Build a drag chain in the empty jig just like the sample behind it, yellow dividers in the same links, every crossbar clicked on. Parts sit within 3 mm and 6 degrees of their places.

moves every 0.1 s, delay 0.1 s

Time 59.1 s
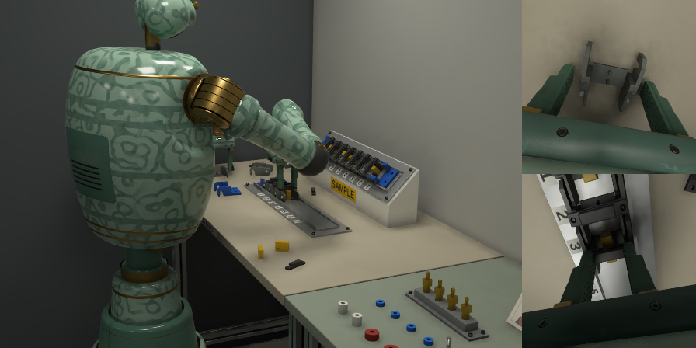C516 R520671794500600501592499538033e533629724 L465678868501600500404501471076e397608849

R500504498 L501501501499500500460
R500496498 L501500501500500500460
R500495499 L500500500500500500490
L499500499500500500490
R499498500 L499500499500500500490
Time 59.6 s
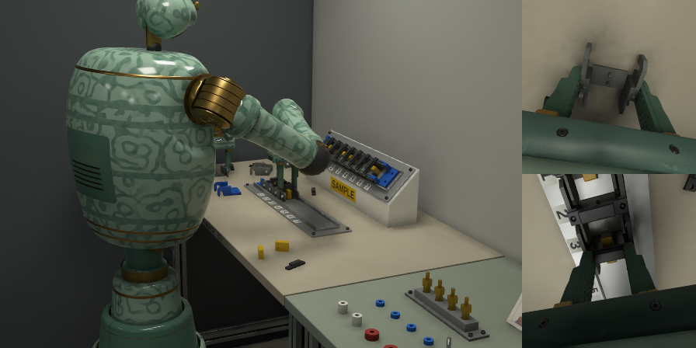C516 R520670794500600500592500538033e534628724 L465679868501600500404501471057e396608849

hold
hold
R500499499
hold
hold
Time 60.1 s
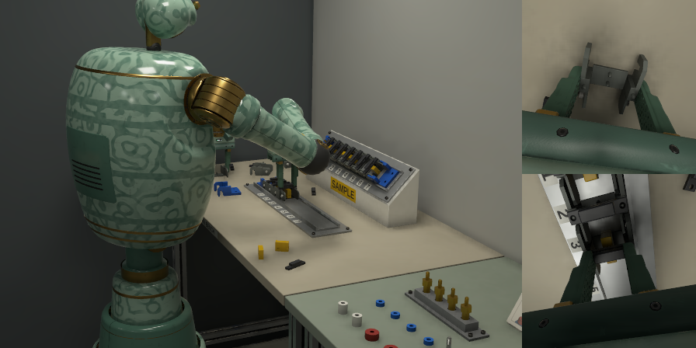C516 R520670794500600500592500538033e534627724 L465679868501600500404501471057e396608849

hold
R499502501
R499503501500500500510
R499503501500500500508
R500501500
hold
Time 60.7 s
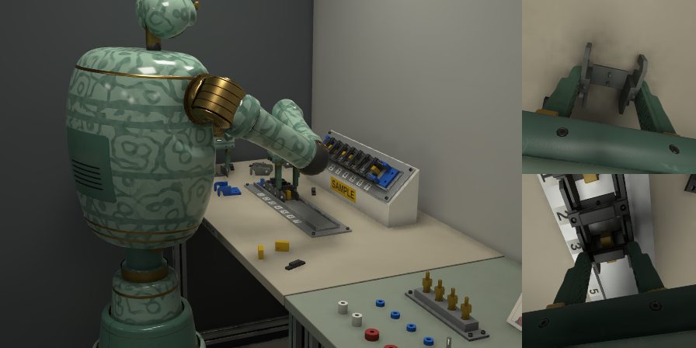C516 R520671794500600500592500538041e534628724 L465679868501600500404501471057e396608849

R500498499 L500497500
R500490499 L500483500
R499482498 L500467500500501500500
R498485493500505500500 L500461496500505500500
R495494485500512500500 L499465491500512501500
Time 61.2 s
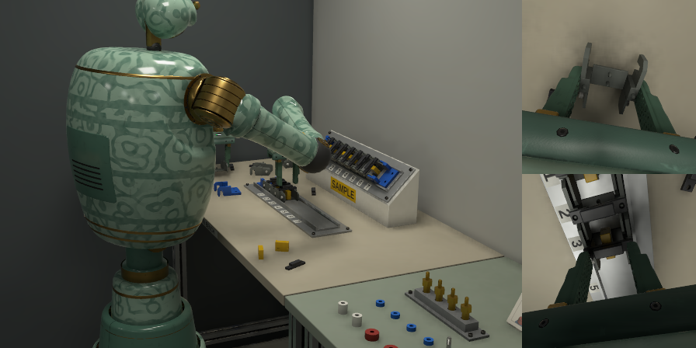C516 R520666794500600500593500538041e536625724 L465670868501600500404501472057e395603850

R491500470500524501500e512501476 L500475483500524501500
R487500457500534501491e516499466 L500484476499535500500
R485501448500541501500 L500492471499541500500
R483500444499544501500 L499497469499544500500
R483501442499545501500 L500500468499545501500
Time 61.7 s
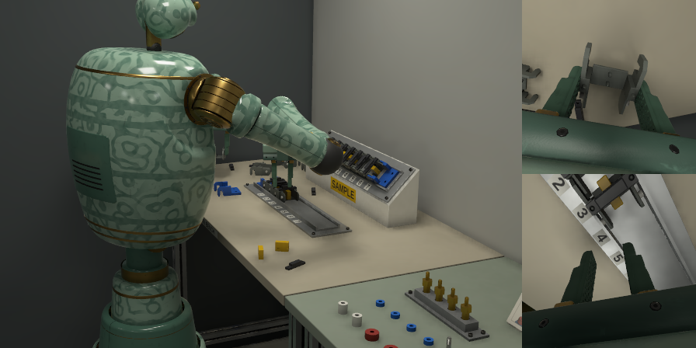C516 R514666774500600501599500484032e544623706 L465660857501600500404501526057e392601851

R483501443499545501500 L500500469499545501500
R484501445499544501500e508491460 L500500468499545500500
R485500450499540501500e505492463 L500500468499545500500
R489500463499529501500 L500500469499545500500
R493500476499518501500 L500499469499545500500
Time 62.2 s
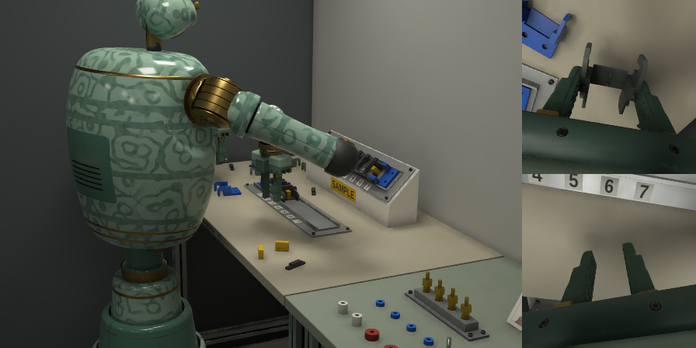C516 R507666746500600501561501420032e549618686 L466660840500600500454500589057e394605850

R496501489499509500500 L500500469499545501500e507511497
L500500469499545501500
L500500471499543500500
L500499473499539500500
L500499480500529500500
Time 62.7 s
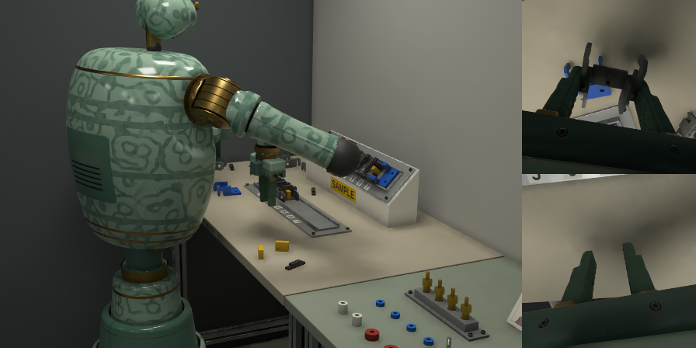C516 R505666742500600500551500414032e549617685 L466660824500600500532500595057e398609848

L500500487500518500500
L500500494500509500500
hold
hold
R500499499
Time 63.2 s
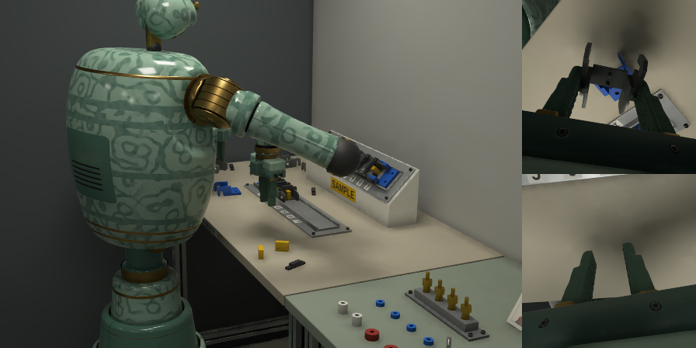C516 R505666742500600500551500414032e549617685 L466660820500600500554500584057e399610848

hold
B501500494
B503500482
B505499467
B507499455
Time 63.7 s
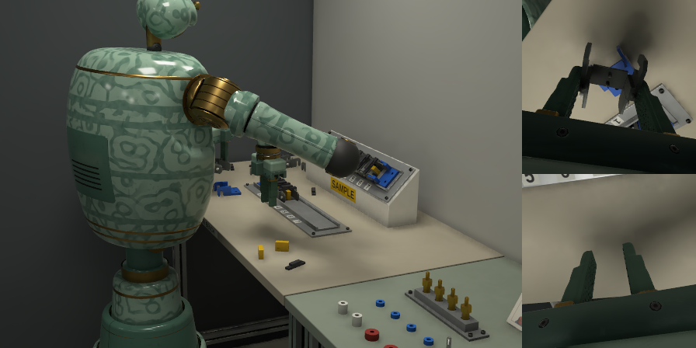C516 R507666739500600500547500412032e548617679 L472660818500600500558500581057e407610850

B509499444
B510499435
B511499427
B511498423
B511498422
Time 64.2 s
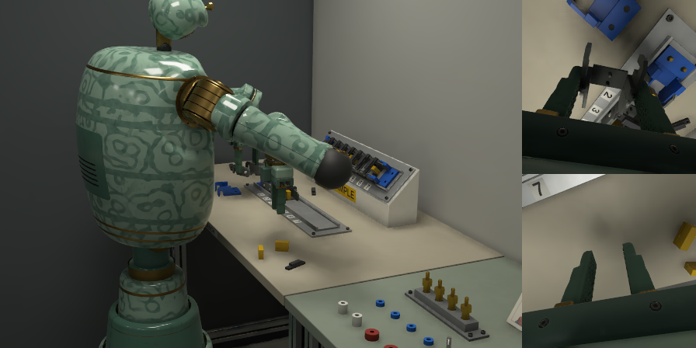C516 R513666721500600500524500403032e538617654 L498660807500600500576500565057e442610853

B511498424
B511499429
B510499435
B509499444
B507499455
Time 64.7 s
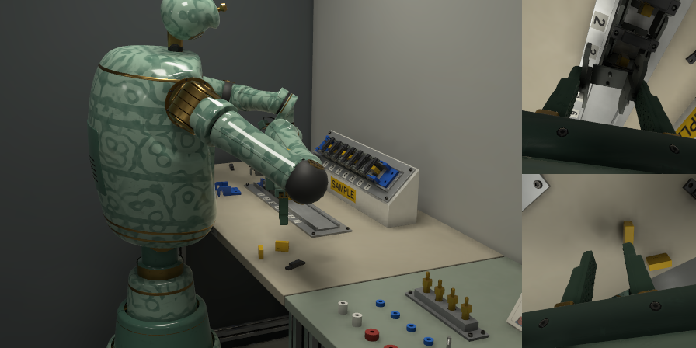C516 R515666702500600500499500400032e523617631 L521660789500600500590500544057e478610848

B505499467
B503500481
hold
hold
hold
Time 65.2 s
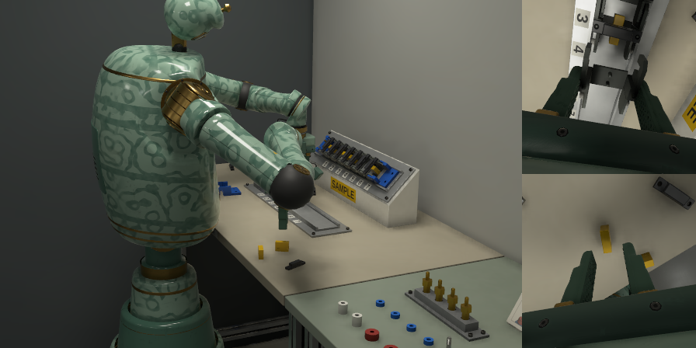C516 R514666698500600500493500400032e518617626 L526660784500600500592500539057e487610845

hold
R498510502500505500500 L500507500500501500500
R497519504500509500500 L500514501
R498521503500507500500 L499517501499501499500
R500518501 L499516500499502499500
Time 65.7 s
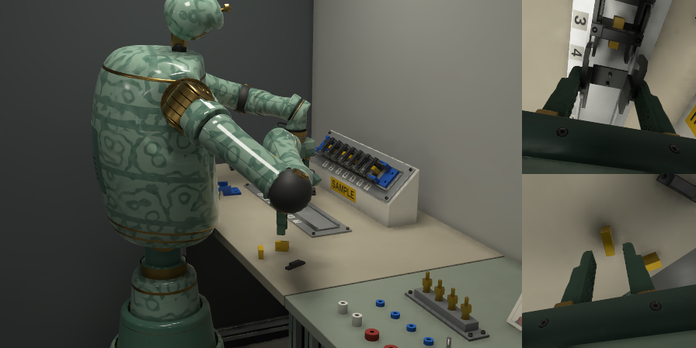C516 R514672699500600500485500401032e516621627 L526665784500600500593500538057e486613845

R499518500 L499514500
R499518500 L499512500
R500514500 L498510500
R500509500 L497509499
R500505500 L499509499500498500500
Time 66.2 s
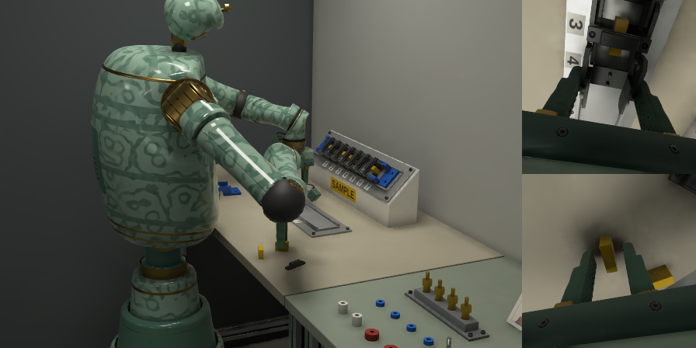C516 R514680699500600500485500401032e513625627 L526672784501600500593499536057e484617844

R499502500500500500468 L500510498
L501510498500498500500
L500509499
hold
L499502500
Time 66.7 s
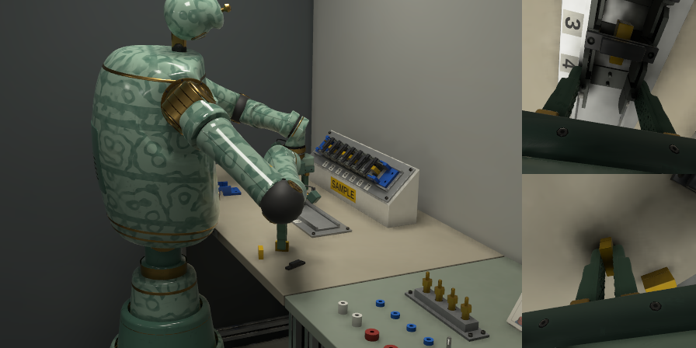C516 R514680699500600500485500401011e513626627 L526676784502600500592498539057e483620843

hold
R500500500
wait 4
R500500499
hold
hold
hold
L499501500500500501510
L499500500500500501512
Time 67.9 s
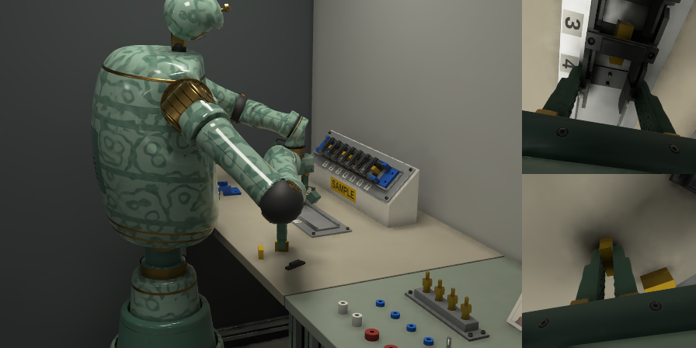C516 R514681699500600500484500401011e513626626 L526676784502600500592498539057e483620843

hold
R500497500 L500496500
R500483500 L500482500
R500468501 L500469502
R501465507500495500500 L500473508501502500500
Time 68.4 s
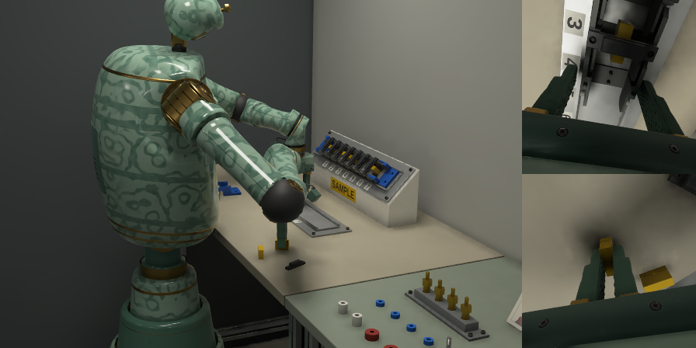C516 R514676699500600500485500401011e515622626 L526671784501600500592499539069e485616844

R501470517500488500500 L499485517501506501500
R504480534500476500500 L499494534502511502500
R506488549499465500500e527506553 L499498549503516502507e473496522
R507494559499458500500e523512562 L498500559503519501500
R508497562500455500500e515513564 L498500563504520501500
